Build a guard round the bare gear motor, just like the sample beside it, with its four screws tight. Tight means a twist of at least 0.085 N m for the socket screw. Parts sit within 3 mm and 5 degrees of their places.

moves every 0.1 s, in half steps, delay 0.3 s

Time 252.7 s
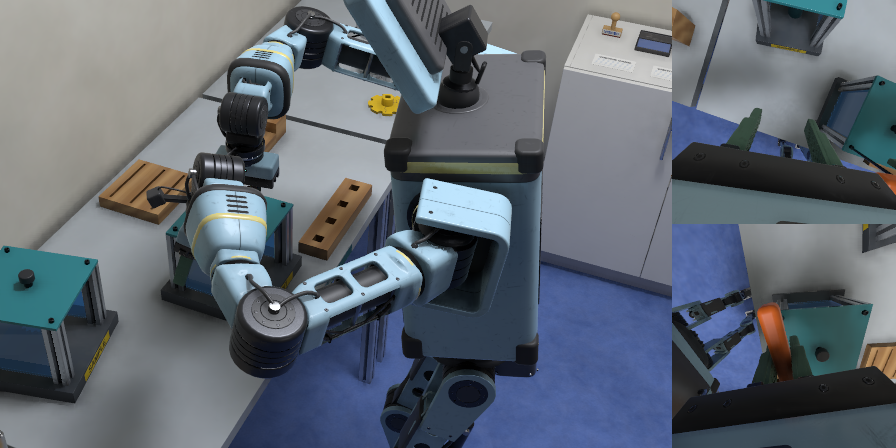C539 R464769592501600502403500522017e488715664 L441766548470595507524501597061e481727472

R502502503
R503504508
R503506508
R502506506
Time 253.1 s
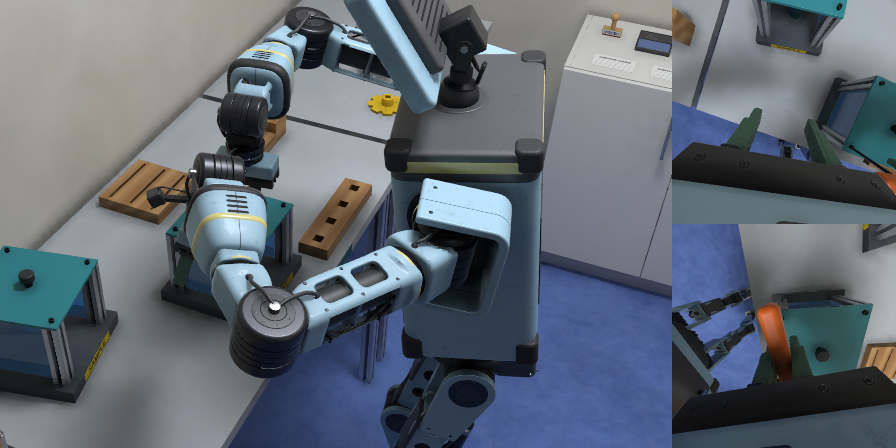C539 R464770593501600502403500522017e488715665 L441766548470595507524501597061e481727472

R502506503
R501504502
R500504500
hold
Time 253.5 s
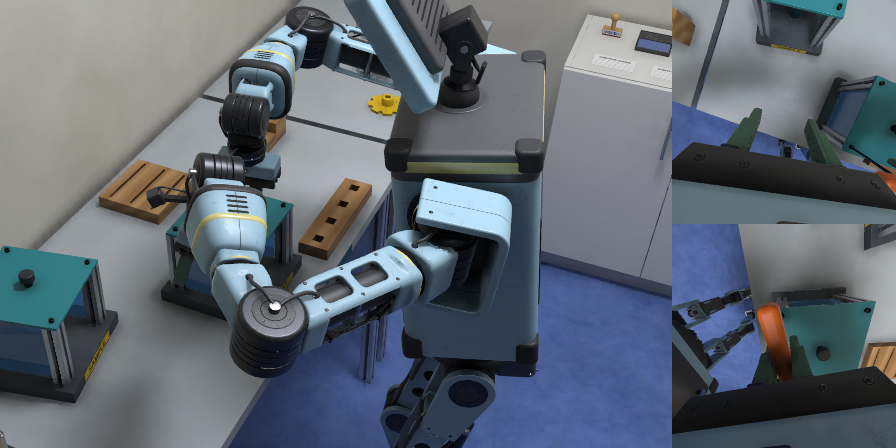C539 R465771594501600502403500522017e488716666 L441766548470595507524501597061e481727472

hold
hold
R500500500500504500500
R503500500500512500500
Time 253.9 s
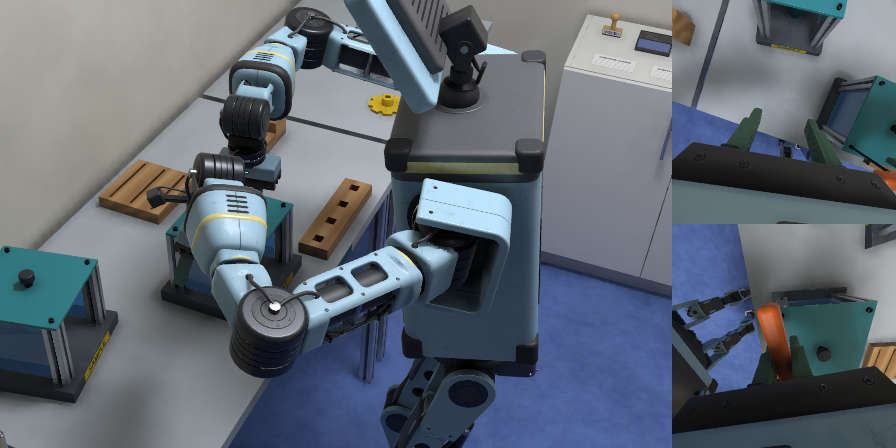C539 R465772594501600502403500522017e488716666 L441766548470595507524501597061e481727472

R504502499500522500500
R504502499500530500500
R506502498500536500500
R506500498500538500500
R506500498502538499500
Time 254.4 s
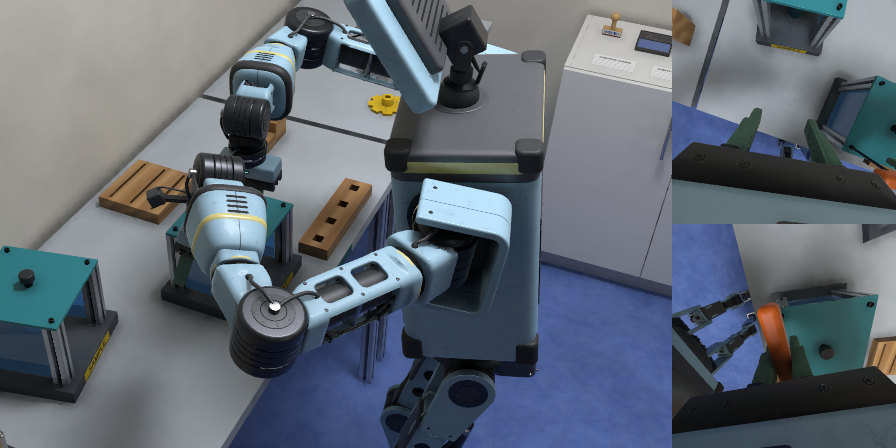C539 R465772594501600502406500534017e488716666 L441766548470595507524501597061e481727472

R505500497502538499500
R505502497500538500500
R505502497499538498500
R505500497499538498500
